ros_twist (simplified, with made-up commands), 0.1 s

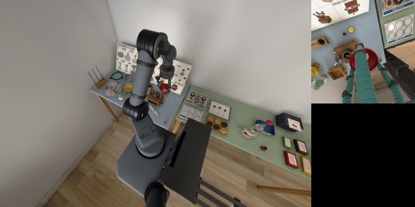R 185 -445 216, -1 -1 -100, -92 -40 1, 92. Camera -26 106 847, 27 -49 -83, -88 -48 0

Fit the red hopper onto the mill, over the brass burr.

twist: {linear: {x: 0.179, y: 0.014, z: 0.118}, angular: {x: 0.05, y: -0.01, z: 0.22}}
gripper: {position: 0.087}
